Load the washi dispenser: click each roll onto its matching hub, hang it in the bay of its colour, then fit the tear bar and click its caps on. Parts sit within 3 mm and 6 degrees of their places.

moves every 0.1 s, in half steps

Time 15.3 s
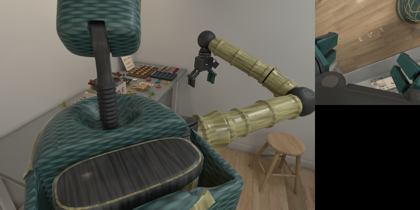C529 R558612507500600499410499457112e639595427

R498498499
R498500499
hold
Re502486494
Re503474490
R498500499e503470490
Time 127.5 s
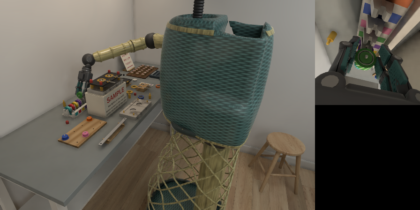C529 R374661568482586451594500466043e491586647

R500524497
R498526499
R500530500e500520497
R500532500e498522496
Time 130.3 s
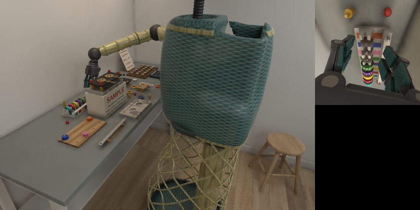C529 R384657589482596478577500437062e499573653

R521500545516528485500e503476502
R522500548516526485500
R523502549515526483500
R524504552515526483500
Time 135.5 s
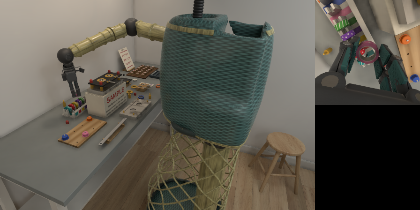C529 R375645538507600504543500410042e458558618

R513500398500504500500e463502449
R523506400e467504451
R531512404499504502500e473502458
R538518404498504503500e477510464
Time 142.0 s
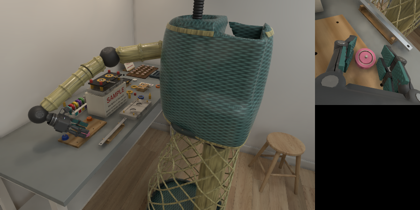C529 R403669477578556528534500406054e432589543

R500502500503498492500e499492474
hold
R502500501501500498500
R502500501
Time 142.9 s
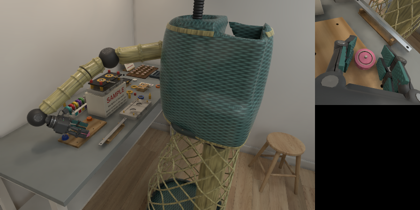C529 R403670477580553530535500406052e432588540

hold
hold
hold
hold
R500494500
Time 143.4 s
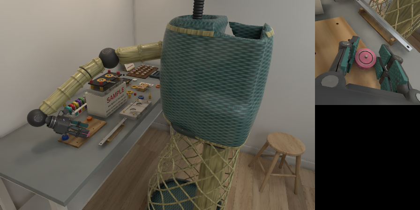C529 R403670477580553530535500406044e432588540

R499484502
R498470503498498503500
R498458506498496506500
R493444517495492514500
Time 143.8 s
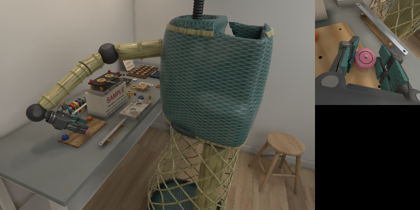C529 R402663478577556531537500407044e431583542

R488436531491488519500e499424556
R480440545488486523500e502424568
R474450556487484525500e507426572
R468460564486482527500e511436577
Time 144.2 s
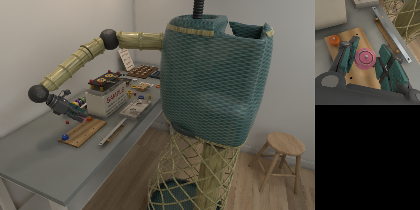C529 R397651488561572533548500412044e432566555

R468468568484482528500
R465478571483482527500
R465484576483482527500e524460586
R463490577481482526500e529472593
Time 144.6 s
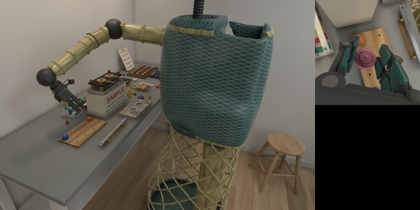C529 R390647505540587530559500420044e436555574

R463492577480482525500e533476594
R463494577480482525500e538482594
R463496577478482526500e543490598
R466498577477482525500e547498599
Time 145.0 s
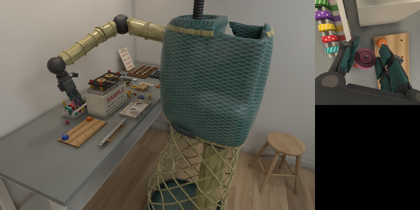C529 R382646522519596519570500429044e444551595

R468498578476482522500e553502598
R474500580475480521500e557512598
R478504581475482521500e565522602
R486508581475482521500e570532601
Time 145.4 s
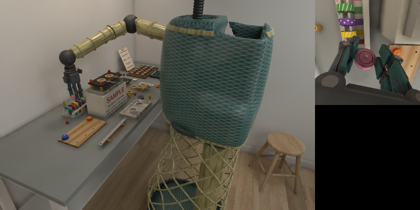C529 R376647539501600502579500439044e457553616

R490508582473482520500e575538597
R496512581473482517500e578540589
R501514580473482517500e580546583
R504518580471482516500e584554578
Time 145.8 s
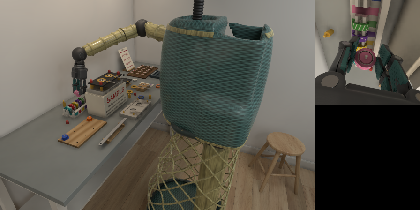C529 R376649557489597481587500451044e474562636

R503520577471484516500e581558569
R504528570471484513500e574566554
R501526563473484513500e565564543
R503530547477488511500
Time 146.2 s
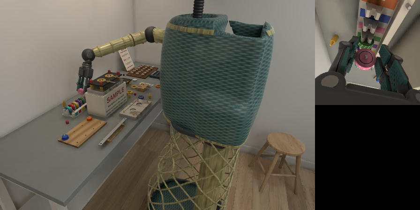C529 R376655572483590459592500462044e490575648

R502526534482490507500
R500514524486492505500
R501512513490496503500
R500508503
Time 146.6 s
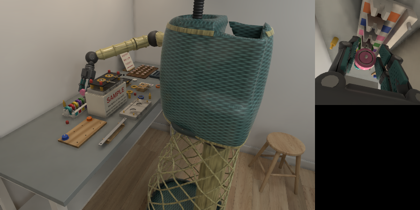C529 R377659577482585450594500466044e496583651

hold
hold
hold
hold
R500510500
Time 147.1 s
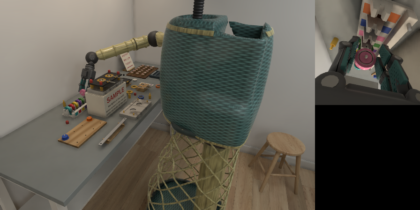C529 R377659577482585450594500466044e496584651

R498520499
R498524499
R501526498
R501530498e500518497
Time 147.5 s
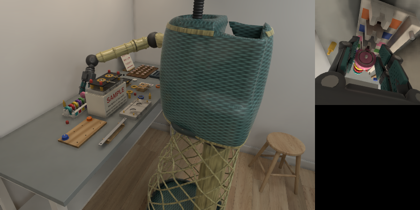C529 R376665577482585450594500466044e495585650

R501534498e498522496
R500530500e498518496
R500522500e500512497
R500512500
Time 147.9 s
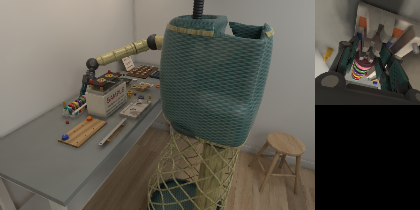C529 R377671577482585450594500466044e495589649

hold
hold
R500500500500500500510
hold
hold
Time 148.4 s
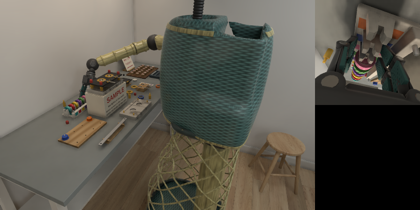C529 R376671577482585450594500466055e495590649

hold
R500498497
R500490497
R501478498
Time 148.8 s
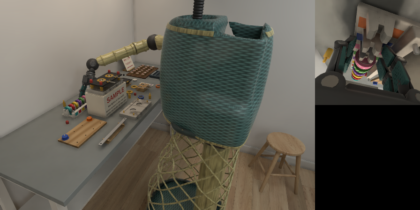C529 R376670577482585450594500466054e495589649

R500466500
R502454501503500500508
R508442513507498498500e506464509
R516438529514496495500e513460512
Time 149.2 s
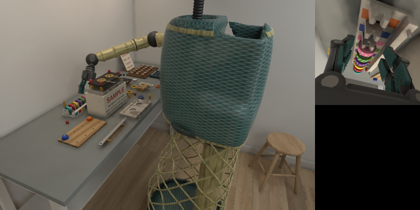C529 R377661578483586452594500466062e496583651

R528446553519494494500
R539458573523494492500
R548468584527494490500e530448520
R555472587529492491500e538452523
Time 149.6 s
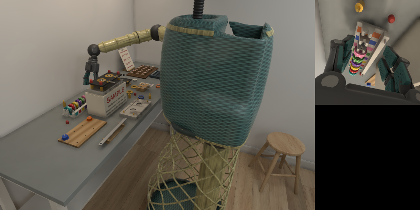C529 R385651593489594467595500470062e502572655

R565478584529492491500e544460522
R573482580531492491500e546462521
R582488567531494491500e554460522
R590494553531494491500e555462520
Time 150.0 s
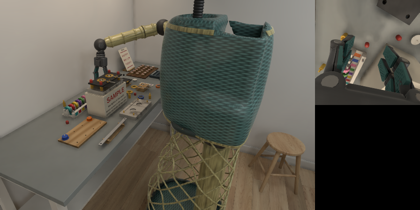C529 R401647610496599488597501476062e513563660

R599500540534494490500e557470520
R605500529533494492500e553476516
R609504513531496491500e551484515
R611506504531496491500e548484513
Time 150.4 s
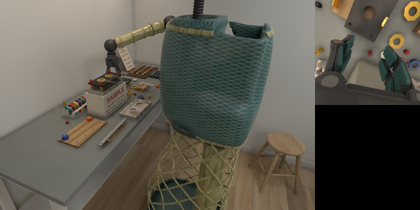C529 R423647617502599512598501480062e526558664

R611510497533496492500e540486509
R610512488536496492500e525492506
R607514482536496492500e509494501
R604514477536496492500e497502498
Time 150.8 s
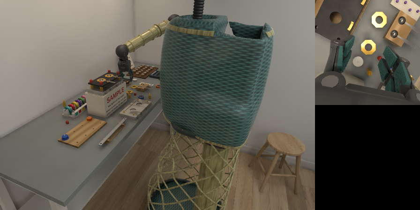C529 R447649615505593537599501483062e533556665

R594516469538498493500e473506493
R584518462538498493500
R570518455539498491500e401484470
R555522451539500491500e362470449
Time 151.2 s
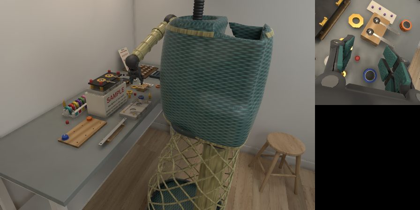C529 R466653608508579561599501486062e522555663

R538522451536500494500e351476436
R526522454532502494500e366502437
R515522462528504493500e378514433
R508520469524504495500e391504433
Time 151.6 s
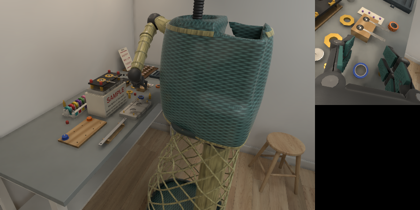C529 R472657598512561578599500485062e493554649

R500516476517502497500e416498442
R497510483511502498500e443496456
R499506492507502498500e467500474
R497502498501502498500
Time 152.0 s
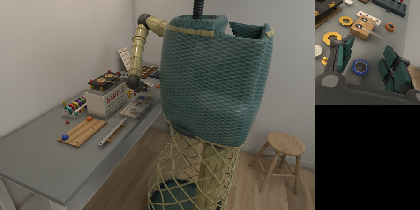C529 R472660595514553584599500484062e479553639

R500500500
hold
hold
hold
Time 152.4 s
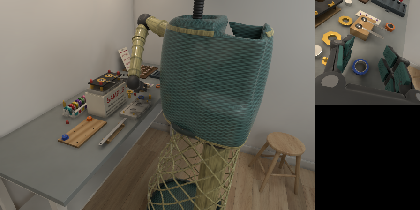C529 R472660595514553584599500483062e479553640

R499518502e481496481
R497536500e462488465
R497548498e446486448
R500552497e442488440
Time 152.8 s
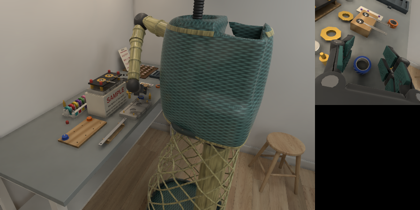C529 R471667595514553584599500483062e472552633

R500542497e454492451
R501530498e471498469
R500514500
hold
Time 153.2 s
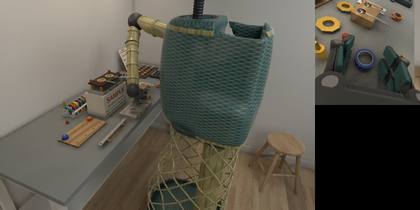C529 R472674595514553584599500483062e465551625

hold
R501500498500500500469
hold
hold
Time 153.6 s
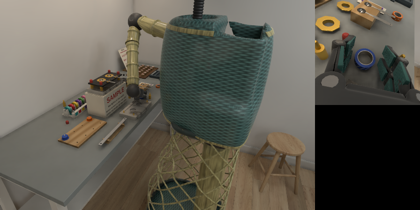C529 R472674595514553584599500483051e465551625

hold
hold
hold
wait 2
R500492500e496484492
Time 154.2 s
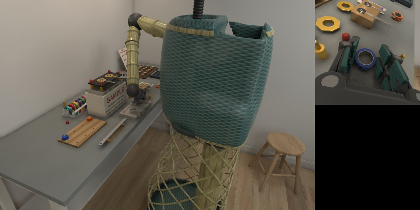C529 R472674595514553584599500483044e465551625

R498482499e490466480
R498468493500496500500e485446469
R497454488500492500500e491442471
R494442474500488500500e488436462
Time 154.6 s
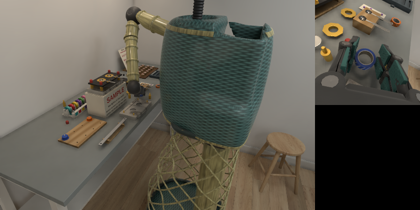C529 R471666593510553584599500488044e462541620

R492438457500484500500e472422430
R485444435501480498500e459434411
R478454415501476498500e458464415
R472468406503476500500e456490421
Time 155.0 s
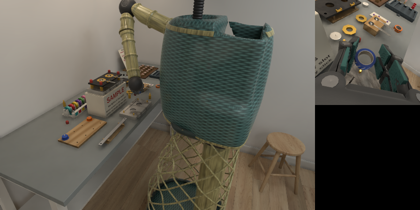C529 R467654577496553585600500504044e455528603

R468480405502476501500e455500415
R462490403500476500500e456506411
R457494397500478500500e459508411
R455498395500478500500e463512411
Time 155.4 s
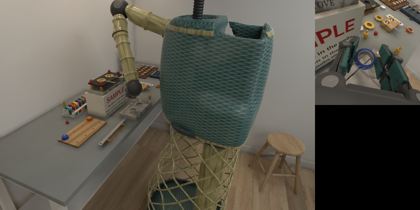C529 R458652555482552583598500521044e445529584

R453500399500476500500e469512410
R449500403502478501500e472510416
R447502402500478500500e478508422
R445502403500476500500e482506423
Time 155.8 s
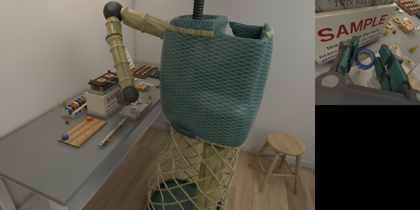C529 R447652534468552579593499537044e439531566

R442502403499476502500e487504423
R438502405499476502500e491502431
R436504408500476500500e491508444
R432504413500476500500e491518461
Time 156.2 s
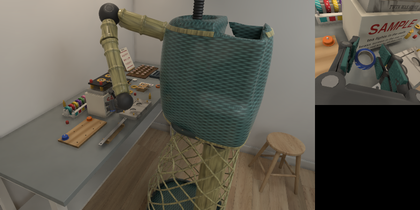C529 R434653513455552573585499553044e436533550

R428502415499476502500e494512461
R424502417499476502500e496502458
R423502419500476500500e499498454
R420502419498476499500e495518476
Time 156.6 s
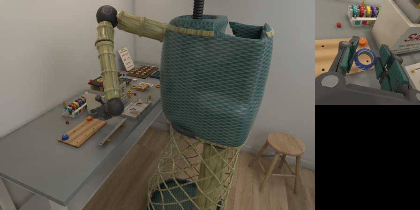C529 R417653495444552564575499566044e435535540

R419502421497476500500e492534494
R418504426497476500500e491540499
R418506426499474502500e489550505
R421508428499474502500e490552507
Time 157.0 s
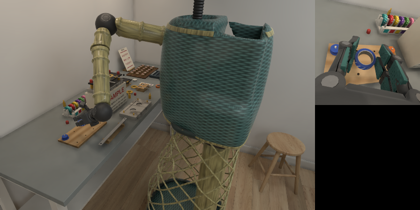C529 R400654477434553553562500578044e433544539

R424510435499476502500e491554506
R436510446500480500500e492550507
R449508458500484500500e496534499
R465508470499488502500e497526500
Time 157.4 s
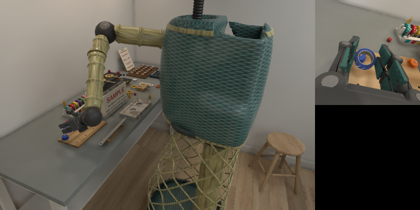C529 R387656466428553544552499586044e431554539

R477506481499492502500e498522503
Re499514509
R496502502
hold
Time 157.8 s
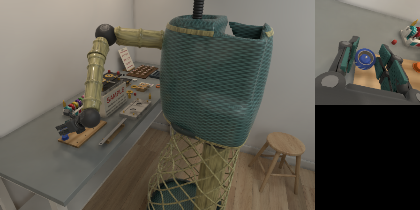C529 R385657464426553542550500587044e431557539

R500500500
R499502502
R489512512
R479526522
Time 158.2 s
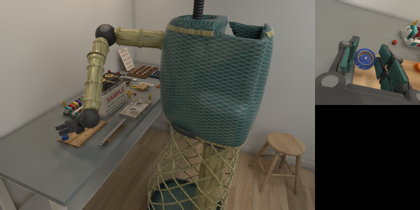C529 R383659466426553542550500587044e431557540

R477534525e499518512
R482536521e499524509
R489534512e499524509
R496528505e499520502
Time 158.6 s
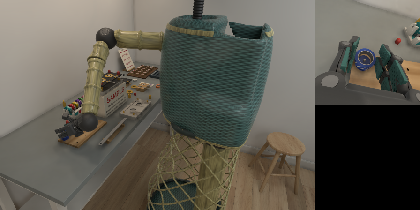C529 R380667470426553542550500587044e431562542

R500526500e499530502
R500528500e499538509
R495526504
R494526505e501538513
